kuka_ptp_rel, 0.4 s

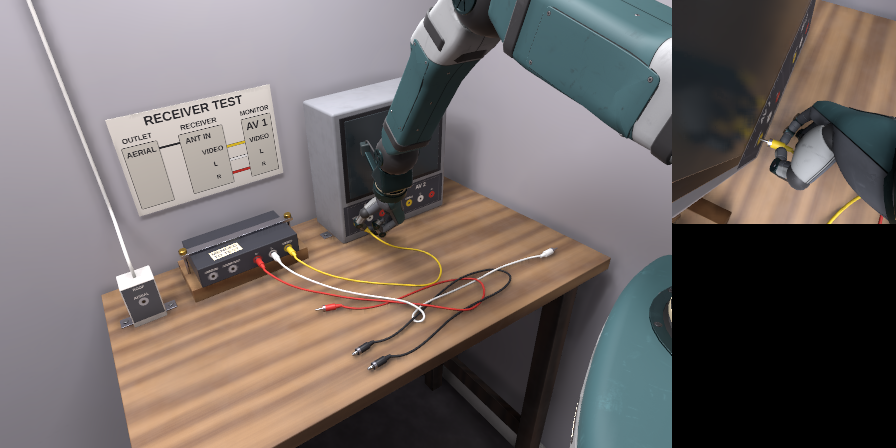R joints 31 63 82 15 101, 633 -314 37, 63 31 -71, -36 -70 -62, 0, tips 18 35 106, 20 56 108, 7 45 63. Torso joints 717. Camera 151 368 568, 54 -66 -52, -80 -59 -8

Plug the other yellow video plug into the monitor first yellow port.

PTP_REL {A1 -0.13, A2 0.52, A3 -1.30, A4 0.79, A5 0.12}
GRIP(0.2)
SET_thumb({thumb_x 0.7, thumb_y 5.8, thumb_z -3.9})
SET_index({index_x 0.5, index_y -5.7, index_z -3.1})
